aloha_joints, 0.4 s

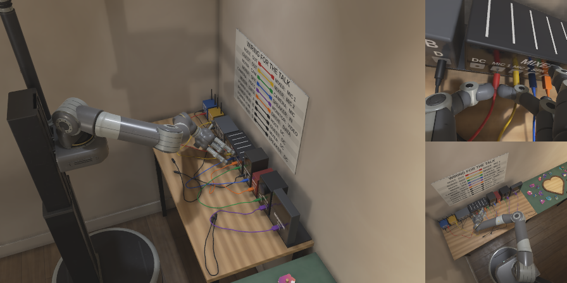R joints 34 98 61 101 51 -84 20, 729 79 43, 69 -20 -70, 0 -96 27, 4, tips 0 -15 159, 30 94 177, 0 12 161, -30 94 176. Torso joints 925. Base. Camera 155 -1349 1382, 26 72 -64, 94 -35 -1
[0.593, 1.707, 1.068, 1.755, 0.884, -1.466, 0.354, 0.02, 0.000, -0.015, 0.159, 0.030, 0.094, 0.177, 0.000, 0.012, 0.161, -0.030, 0.094, 0.176, 0.925, 0.000, 0.000, 0.000]

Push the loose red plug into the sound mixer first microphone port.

[0.576, 1.714, 1.081, 1.729, 0.919, -1.504, 0.386, 0.00, 0.000, 0.003, 0.147, 0.030, 0.094, 0.177, 0.000, -0.016, 0.141, -0.030, 0.094, 0.177, 0.925, 0.000, 0.000, 0.000]
